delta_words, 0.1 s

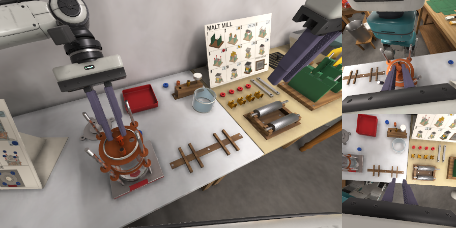R 255 203 276, -5 99 13, 94 0 33, 24. L -132 297 183, 26 77 -59, -91 0 -41, 20. Base. Head -4 51. Camera 522, 0 78 63, 100 0 0

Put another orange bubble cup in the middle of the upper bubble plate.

R right 0 L down 7 tipaway 0 close 6 B500500500
